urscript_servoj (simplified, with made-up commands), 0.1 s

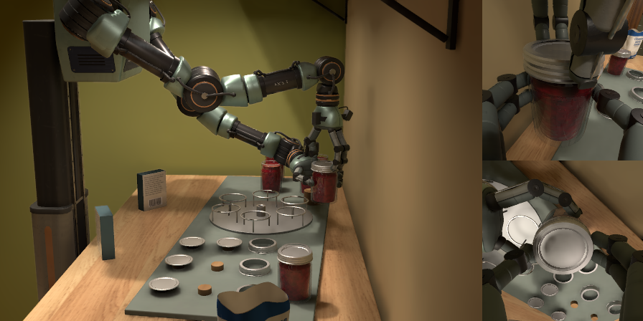R joints 49 -16 53 -11 -103 58, 633 -95 205, -1 -1 -100, 66 -75 0, 63, tips 0 -40 145, 12 39 147, -12 40 146. L joints 30 -12 37 -95 56 159, 631 -94 153, 40 -91 -12, -91 -40 1, 61, tips 0 39 145, 12 -39 146, -12 -40 147. Torso joints 932. Base. Camera 541 -1708 587, -8 97 -23, 100 8 -1
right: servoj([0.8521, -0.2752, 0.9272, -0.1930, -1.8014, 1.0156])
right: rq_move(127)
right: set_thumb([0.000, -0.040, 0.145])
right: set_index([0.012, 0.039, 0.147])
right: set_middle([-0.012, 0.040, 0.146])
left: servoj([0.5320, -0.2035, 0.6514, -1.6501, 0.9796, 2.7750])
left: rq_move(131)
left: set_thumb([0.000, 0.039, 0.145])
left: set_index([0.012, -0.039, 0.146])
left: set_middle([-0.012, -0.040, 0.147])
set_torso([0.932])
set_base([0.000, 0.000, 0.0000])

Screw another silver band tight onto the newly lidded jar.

right: servoj([0.8564, -0.2726, 0.9159, -0.1853, -1.7977, 1.3589])
right: rq_move(157)
right: set_thumb([0.000, -0.012, 0.139])
right: set_index([0.012, 0.017, 0.143])
right: set_middle([-0.012, 0.017, 0.142])
left: servoj([0.5293, -0.2041, 0.6564, -1.6500, 0.9780, 2.7738])
left: rq_move(162)
left: set_thumb([0.000, 0.002, 0.134])
left: set_index([0.012, -0.010, 0.140])
left: set_middle([-0.012, -0.009, 0.139])
set_base([0.000, 0.000, -0.0001])
